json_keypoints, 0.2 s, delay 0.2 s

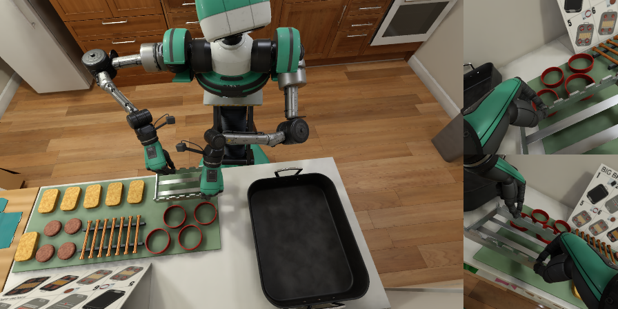R 440 -219 97, -4 26 -96, 99 13 0, 0, tips 15 41 124, 16 54 125, 6 45 63, -10 43 56, -22 42 51. L 534 -93 96, 3 -26 -97, -99 -13 1, 0, tips 15 -41 124, 16 -54 125, 6 -45 63, -10 -42 56, -22 -42 51. Base. Camera 814 35 846, -51 -4 -86, -3 100 -2
{"right": {"points": [444.7, -250.8, 212.7, 430.3, -220.5, 97.0, 450.1, -217.9, 97.0], "thumb": [15.4, 40.5, 123.8], "index": [16.3, 53.8, 125.2], "middle": [6.4, 44.9, 63.1], "ring": [-9.9, 43.0, 55.8], "little": [-22.1, 41.8, 50.6]}, "left": {"points": [531.1, -62.4, 212.3, 524.6, -94.6, 96.4, 544.4, -91.9, 96.3], "thumb": [15.3, -40.6, 124.4], "index": [16.3, -53.8, 125.3], "middle": [6.3, -44.9, 63.1], "ring": [-10.5, -42.2, 56.1], "little": [-22.0, -41.6, 51.2]}, "base": [0.0, 0.0, 0.000]}

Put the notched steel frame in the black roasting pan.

{"right": {"points": [462.6, -209.4, 262.9, 448.0, -179.2, 147.2, 467.8, -176.5, 147.2], "thumb": [17.1, 58.3, 116.5], "index": [20.2, 34.9, 116.8], "middle": [6.3, 44.9, 62.9], "ring": [-10.0, 43.2, 55.7], "little": [-21.8, 41.8, 50.6]}, "left": {"points": [547.6, -20.0, 263.9, 542.0, -51.5, 147.8, 561.8, -48.9, 147.8], "thumb": [17.2, -61.1, 115.6], "index": [20.3, -35.3, 117.0], "middle": [6.3, -45.0, 63.0], "ring": [-10.7, -42.4, 55.9], "little": [-21.2, -40.8, 52.0]}, "base": [0.0, -0.2, 0.000]}
